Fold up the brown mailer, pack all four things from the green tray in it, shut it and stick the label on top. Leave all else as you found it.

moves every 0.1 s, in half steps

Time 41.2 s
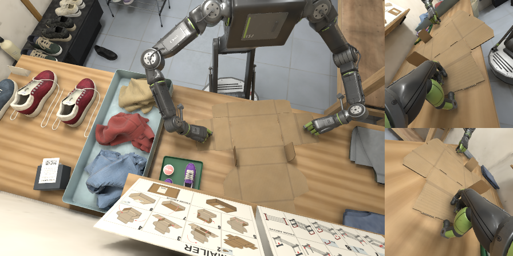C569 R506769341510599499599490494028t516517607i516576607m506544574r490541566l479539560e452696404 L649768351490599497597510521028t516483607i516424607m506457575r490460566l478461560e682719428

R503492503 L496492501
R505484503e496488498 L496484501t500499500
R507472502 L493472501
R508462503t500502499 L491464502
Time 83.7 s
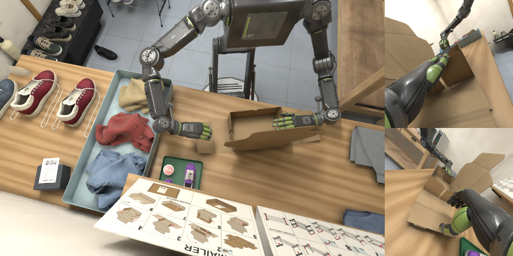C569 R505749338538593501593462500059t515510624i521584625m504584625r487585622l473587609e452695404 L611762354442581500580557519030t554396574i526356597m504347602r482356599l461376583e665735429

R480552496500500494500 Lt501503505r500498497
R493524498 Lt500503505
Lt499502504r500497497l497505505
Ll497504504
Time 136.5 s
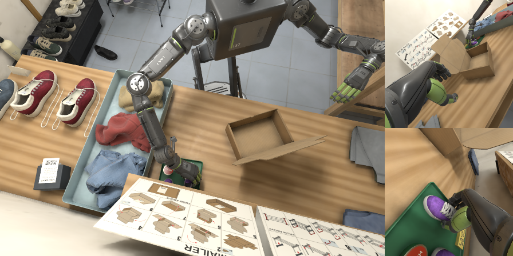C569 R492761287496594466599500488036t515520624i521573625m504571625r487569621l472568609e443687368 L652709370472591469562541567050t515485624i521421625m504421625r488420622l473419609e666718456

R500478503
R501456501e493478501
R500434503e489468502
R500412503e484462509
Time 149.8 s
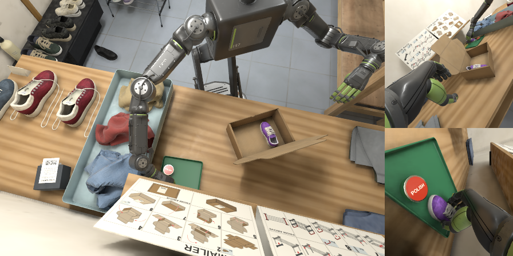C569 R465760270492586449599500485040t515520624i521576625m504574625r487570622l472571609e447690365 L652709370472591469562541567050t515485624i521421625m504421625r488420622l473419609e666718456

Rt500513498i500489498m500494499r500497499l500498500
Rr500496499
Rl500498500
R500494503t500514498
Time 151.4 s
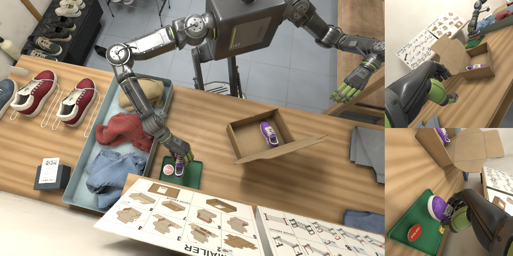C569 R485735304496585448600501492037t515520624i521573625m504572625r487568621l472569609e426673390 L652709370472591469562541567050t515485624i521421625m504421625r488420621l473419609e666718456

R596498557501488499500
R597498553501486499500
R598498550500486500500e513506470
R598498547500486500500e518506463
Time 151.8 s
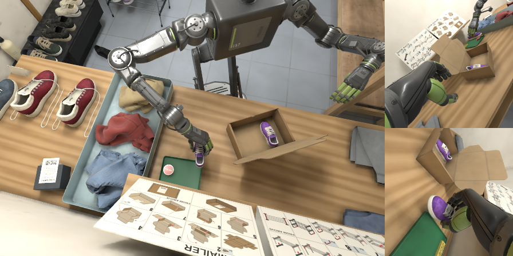C569 R507735315501586448600501502037t515520624i521573625m504572625r487568621l472569609e427674386 L652709370472591469562541567050t515485624i521421625m504421625r488420622l473419609e666718456

R599498546500486500500
R596500546500486500500
R599498546501486499500
R599498543501488499500
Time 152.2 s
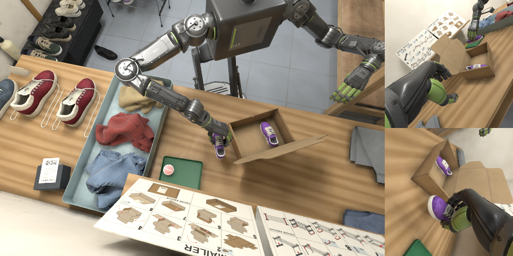C569 R529735324506586449599500513037t515520624i521573625m504572625r487568621l472569609e434677376 L652709370472591469562541567050t515485624i521421625m504421625r488420621l473419609e666718456

R601498542500488500500
R600498537500488500500
R601498536500488500500
R603498535499488499500e579520438
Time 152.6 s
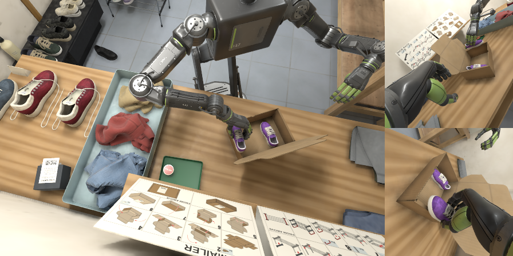C569 R551735332511586450598501521037t515520624i521573625m504572625r487568621l472569609e447683363 L652709370472591469562541567050t515485624i521421625m504421625r488420621l473419609e666718456

R604498533499488499500
R601498533500488500500
R596504530500488500500t499513497
R579518523500490500500
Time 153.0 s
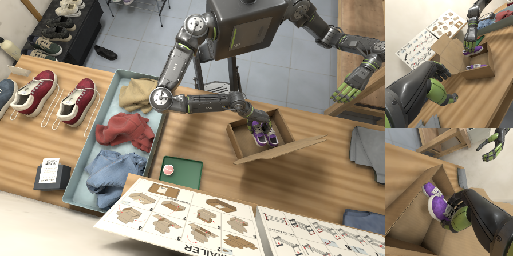C569 R574736338515586451595501530037t515520624i521573625m504572625r487568621l472569609e466687351 L652709370472591469562541567050t515485624i521421625m504421625r488420622l473419609e666718456

R544552514
R511582504
R496584498500500497500
R494572500
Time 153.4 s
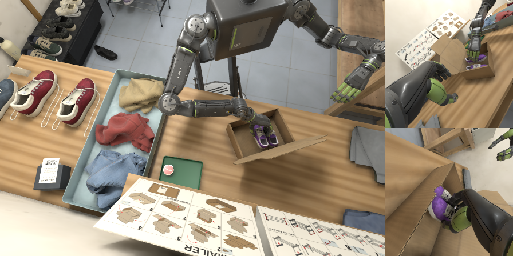C569 R577753339516586451595500531037t515520624i521573625m504572625r487568621l472569609e472697351 L652709370472591469562541567050t515485624i521421625m504421625r488420621l473419609e666718457

R496552501
R499534501
R499522501
R499516501
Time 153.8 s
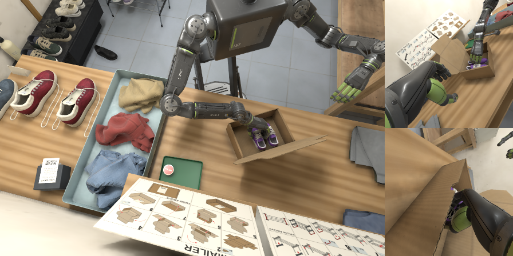C569 R577760339516586451595500531037t514520624i521573625m504571625r487567621l472569609e473702353 L652709370472591469562542567050t515485624i521421625m504421625r488420622l473419609e666718457

R497508503
hold
hold
R499498501500500500500
hold
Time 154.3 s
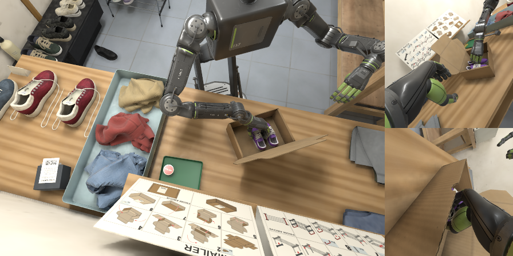C569 R577760339517585451595500531037t514519624i521573625m504571625r487567621l472569609e473702354 L652709370472591469562542567050t515485624i521421625m504421625r488420621l473419609e666718456

hold
Rt502514497i499493499r501499500
hold
R499498501
hold
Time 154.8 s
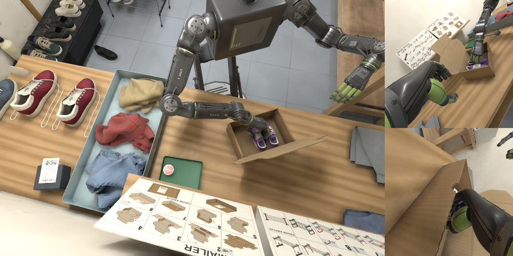C569 R577760339516585451595500531037t515520624i520573625m504571625r488568621l472569609e473702354 L652709370472591469562542567050t515485624i521421625m504421625r488420621l473419609e666718456

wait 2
Rt501509499i500495500m500498500r500499500
R497502500t500502500i500499500m500499500r500499500
R496506501t500498500i500501500m500501500r500502500l500502500
Rt500497500i500504500m500504500r500504500l500504500
Rt500495500i500506500m500508500r500509500l500509500
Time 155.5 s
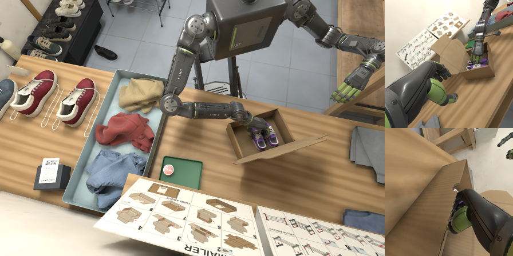C569 R577761340517585451595499531042t514517624i520575625m504573625r488570622l472571609e473703354 L652709370472591469562542567050t515485624i521421625m504421625r488420621l473419609e666718456

Rt501495500i500507500m500509500r500510500l501510500
Rt501497500i501503500m500508500r500510500
R499498501m500506500r500505500l500505500
hold
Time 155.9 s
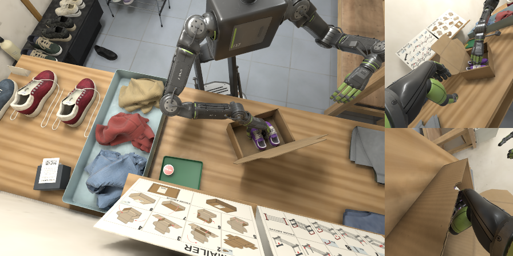C569 R577761339516586451595500531053t515513624i521581625m504581625r488580622l473581609e473703354 L652709370472591469562542567050t515485624i521421625m504421625r488420621l473419609e666718456

Rm500499500
R499496501
R499492501m500497500
R499482501
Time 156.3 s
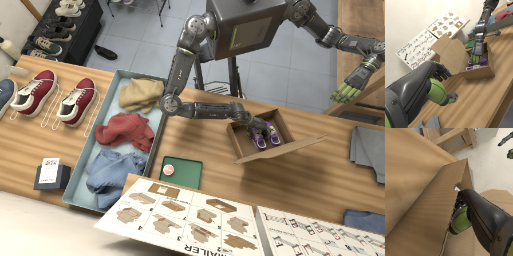C569 R577761339516586451595500531053t515513624i521580625m504582625r488581622l472583609e473703354 L652709370472591469562542567050t515485624i521421625m504421625r488420621l473419609e666718456

R497464500
R497442500
R497418503501500501500
R490408501501502501500
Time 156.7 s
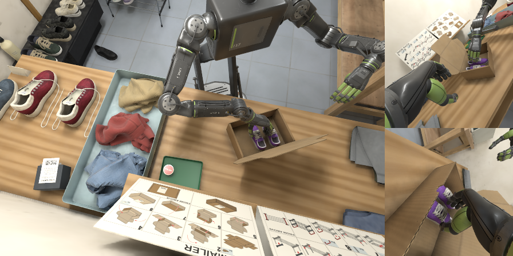C569 R577749339516586451595500531052t515513624i521580625m504580625r488581622l472583609e472697352 L652709370472591469562542567050t515485624i521421625m504421625r488420621l473419609e666718456

R469424492500512500500
R446452481501522499500
R424476471503530497500
R410492468504534499500
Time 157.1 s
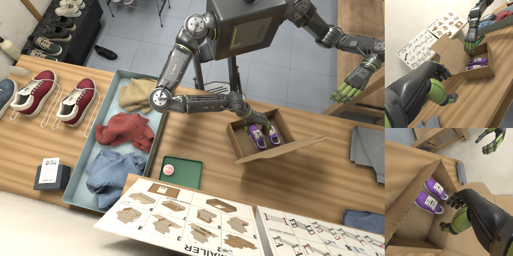C569 R567737335510586450599499517052t515513624i521580625m504580625r488581622l472583609e463691354 L652709370472591469562542567050t515485624i521421625m504421625r488420622l473419609e666718456

R407498465504536499500
R410500465503538497500
R413500468503538497500e445484538
R413498468504538499500
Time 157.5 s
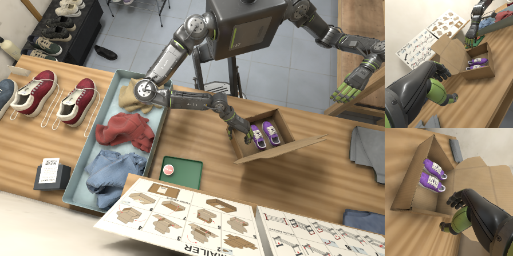C569 R549738329499587452600497492052t515513624i521580625m504580625r488581622l472583609e449689362 L652709370472591469562542567050t515485624i521421625m504421625r488420621l473419609e666718456

R417498467504536499500
R417500467501536499500
R417498467501536499500
R416498468504538499500
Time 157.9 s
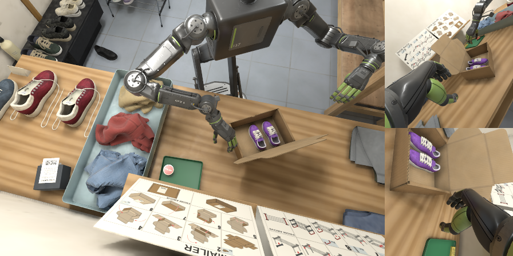C569 R528738320486589456593497462052t515513624i521580625m504580625r488581622l472583609e440685370 L652709370472591469562542567050t515485624i521421625m504421625r488420621l473419609e666718456

R416500468504538499500
R416500468503538497500
R417498467503538497500
R417498467504536499500
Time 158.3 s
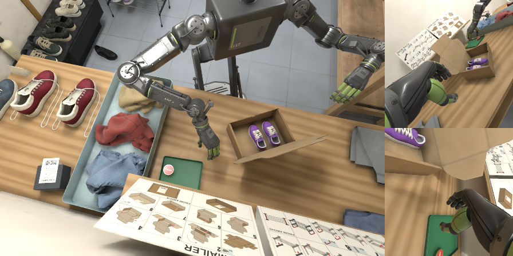C569 R512738314477590464580497440052t515513624i521580625m504580625r488581622l472583609e434682377 L652709370472591469562542567050t515485624i521421625m504421625r488420621l473419609e666718456

R414498466504536499500
R414498466503538497500
R413498465501538499500
R413498465503536500500
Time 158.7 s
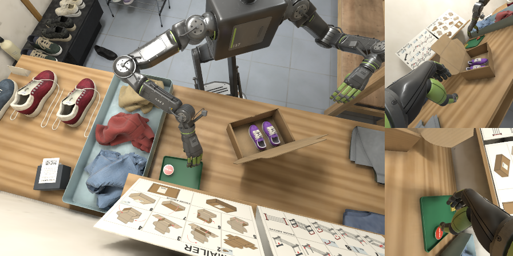C569 R490738306468592475558498418052t515513624i521580625m504580625r488581622l472583609e430679382 L652709370472591469562541567050t515485624i521421625m504421625r488420622l473419609e666718456

R409498463504536499500
R410498465503536497500
R420498470501532499500
R436498476501524499500
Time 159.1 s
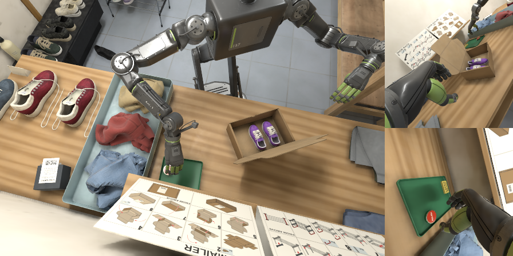C569 R471738299465593487534500406052t515513624i521580625m504580625r488581622l472583609e429678383 L652709370472591469562541567050t515485624i521421625m504421625r488420621l473419609e666718456

R465498488500512500500
R490498498500504500500
hold
hold
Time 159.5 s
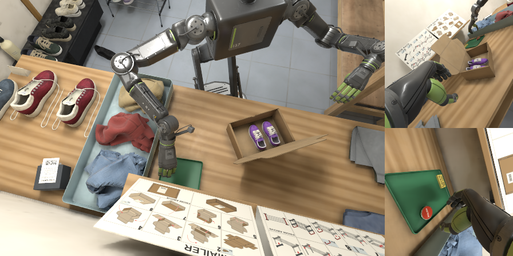C569 R467738297464593489529500404052t515513624i521580625m504580625r488581622l472583609e429677384 L652709370472591469562541567050t515485624i521421625m504421625r488420621l473419609e666718456

hold
hold
R503498503
hold
hold
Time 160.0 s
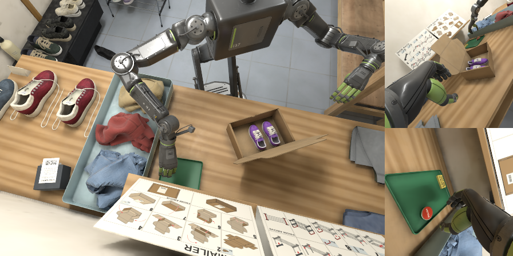C569 R467738297464593489529500404052t515513624i521580625m504580625r488581622l472583609e429678383 L652709370472591469562541567050t515485624i521421625m504421625r488420622l473419609e666718456

R501526501t500498500i500502500m500503500r500502500l500503500
R503552500t500494500i500506500m500507500r500506500l500507500e508510488
R503566500
R501564499
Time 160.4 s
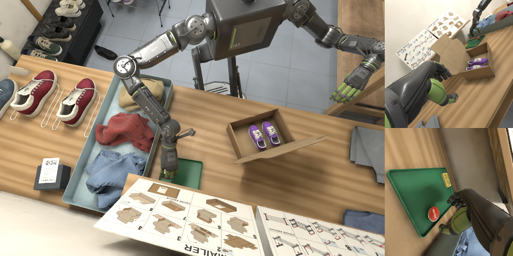C569 R468750297464593489529500404063t515508624i521586626m504587625r488586622l472590609e431680381 L652709370472591469562541567050t515485624i521421625m504421625r488420622l473419609e666718456

R500564503
R500554503
R501542501
R499530501
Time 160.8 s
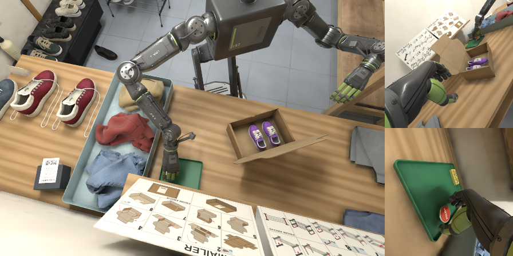C569 R468761297464593489529500404064t515507624i521586625m504587625r488587622l472590609e433684379 L652709370472591469562541567050t515485624i521421625m504421625r488420622l473419609e666718456

R500520503
R500516503
R501508501
Ri500501500
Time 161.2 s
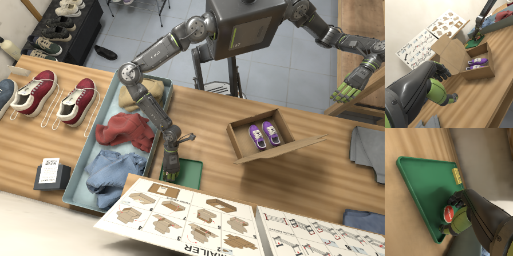C569 R468764297464593489529500404064t515507624i521586625m504587625r488587622l472590609e433686379 L652709370472591469562541567050t515485624i521421625m504421625r488420622l473419609e666718456

R499502501
hold
Rt500508500i501495500m500494500r500494500l500496500
Rt500513500i500488500m500488500r500488500l500489500
Rt500513500m500488500r500488500
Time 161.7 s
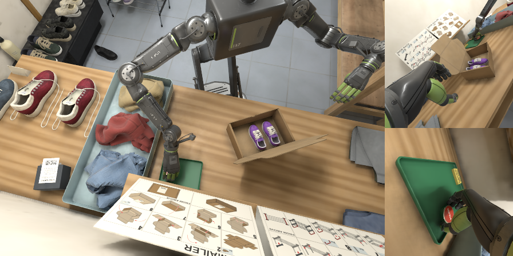C569 R468764296464593488529499404049t515515624i520580626m504579625r488579622l473581611e433686379 L652709370472591469562541567050t515485624i521421625m504421625r488420621l473419609e666718456

Rt500511500i500488500m500488500r500488500
Rt500497500i501488500m500501500r500495500l500492499
Rt500504499i501499499m500499499r500499500l500496500
Rt501511498i500498499m500498499
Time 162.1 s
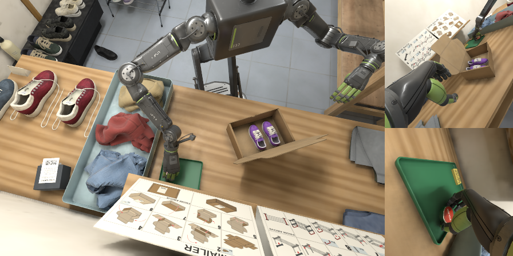C569 R468764296464593488529499404047t515514624i521575626m504577625r488571622l472574609e433686379 L652709370472591469562541567050t515485624i521421625m504421625r488420621l473419609e666718456

Rt501518498i500497499m500496499
Rt501514498i500495499
Rt501514498i500492499m501494499r500498500l500499500
Rm501493499
hold
Rt500514498
R500500503
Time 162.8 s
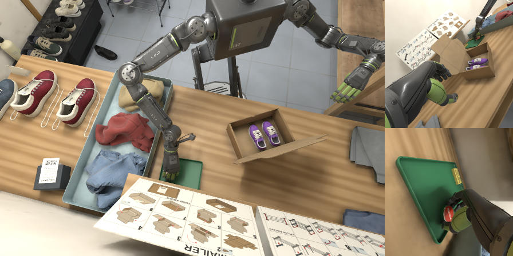C569 R468764297464593489529499404044t516518624i521577625m504578625r488571622l472573609e433686379 L652709370472591469562541567050t515485624i521421625m504421625r488420622l473419609e666718456

R500490503
R500474503
R499446501
R498426504
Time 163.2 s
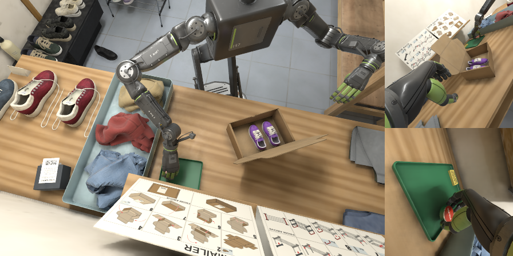C569 R468756297464593489529500404044t515517624i521577625m504578625r488570622l472573609e432683380 L652709369472591469562541567050t515485624i521421625m504421625r488420622l473419609e666718456

R500410503
R505406506
R530424513500496500500
R559454525500492500500
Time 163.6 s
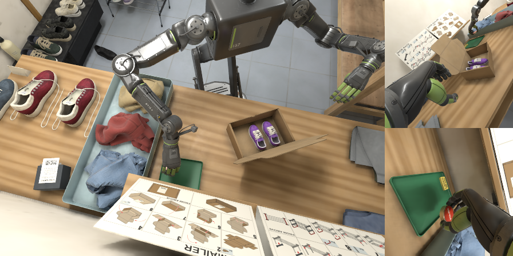C569 R472740298464593488531500405044t515517624i521577625m504578625r488570622l472573609e430678382 L652709370472591469562541567050t515485624i521421625m504421625r488420622l473419609e666718456

R583480533501490501500
R596492536501490501500e522512467
R600498537500490500500
R601498539500488500500
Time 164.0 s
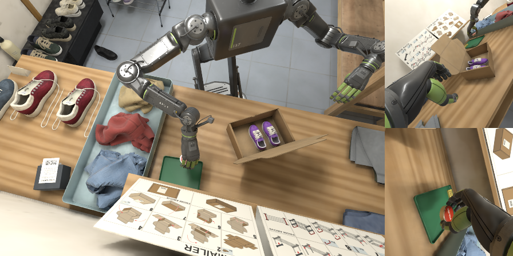C569 R493738306465593486538500408044t515517624i521577625m504578625r488570622l472573609e434681376 L652709369472591469562541567050t515485624i521421625m504421625r488420621l473419609e666718456

R601500542500488500500
R598498539500488500500
R598500539500488500500
R600500540500488500500e560524450
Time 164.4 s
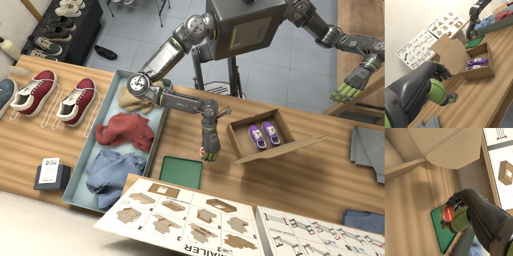C569 R515738314466592482546500411044t515517624i521577625m504578625r488570622l472573609e444688367 L652709370472591469562541567050t515485624i521421625m504421625r488420621l473419609e666718456

R598498539500488500500
R600496537500488500500
R598500539501490499500
R598500539501488499500
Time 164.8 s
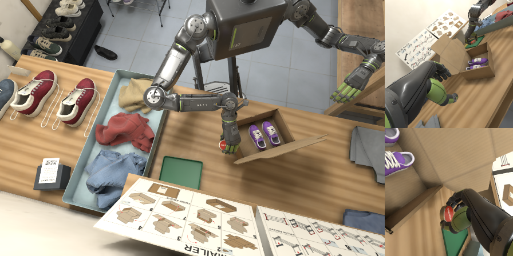C569 R537738322468593480554500416044t515517624i521577625m504578625r488570622l472573609e459693357 L652709370472591469562541567050t515485624i521421625m504421625r488420621l473419609e666718456

R597498537500488500500e587518463
R596500536500490500500e591514467
R587510535500490500500
R571524528500492500500
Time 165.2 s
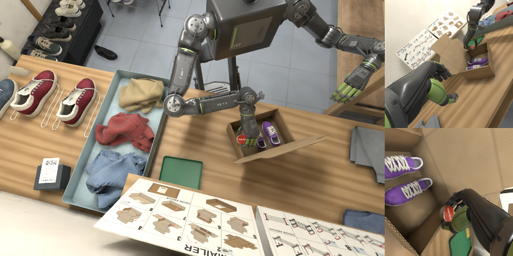C569 R555739328470593478559500420044t515517624i521577625m504578625r488570622l472573609e478698350 L652709370472591469562541567050t515485624i521421625m504421625r488420621l473419609e666718457

R541554517500494500500
R511578506
R496582501
R494570500e498524513
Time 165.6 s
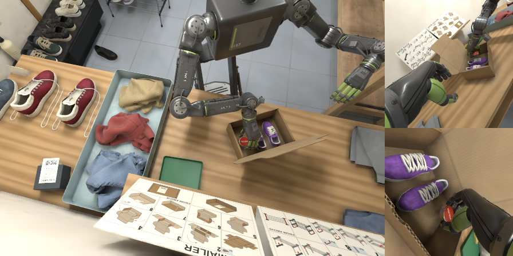C569 R560756330470593477562501421044t515517624i521577625m504578625r488570622l472573609e483705352 L652709370472591469562541567050t515485624i521421625m504421625r488420621l473419609e666718457

R497552500
R500534500
R499522501
R496516501
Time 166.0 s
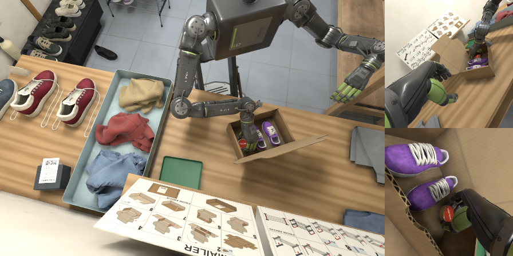C569 R561764331470593477562500421044t515517624i521577625m504578625r488570622l472573609e483708354 L652709370472591469562542567050t515485624i521421625m504421625r488420622l473419609e666718456

R496508501t502514497
hold
L497498500
hold
R499498501500500500500
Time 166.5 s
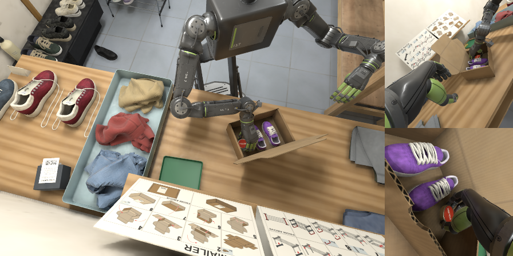C569 R561764330471593476562499421044t517517624i521576625m504577625r488570622l472573609e483709354 L652709370472591469562542567050t515485624i521421625m504421625r488420621l473419609e666718456

Rt500514498
hold
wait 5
Rt499514498i500493499
R497500500t499507499i500497500m500497499
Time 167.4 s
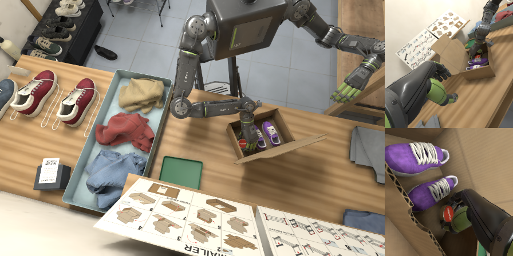C569 R561764331470593476562500421044t516517624i521577625m504577625r488570622l472573609e483709354 L652709370472591469562542567050t515485624i521421625m504421625r488420622l473419609e666718456

R497502500t500499500i500501500m500501500
R496504501t501498500i500503500m500502500r500503500l500503500
Rt501496500i500505500m500504500r500505500l500505500
Rt500494500i500507500m500506500r500512500l500511500
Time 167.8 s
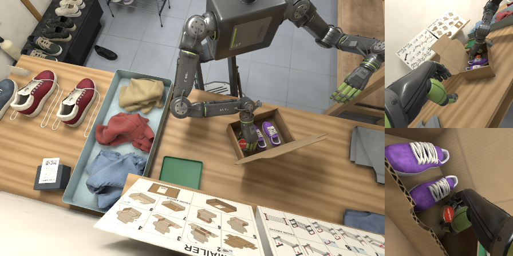C569 R561764330471593476562499421048t516515624i521578625m504579625r488572622l472575609e483709354 L652709370472591469562542567050t515485624i521421625m504421625r488420621l473419609e666718456

Ri500508500m500504500r500511500
Rt499497500i501509500l500507500
R497502500i501508501
Rt499500500
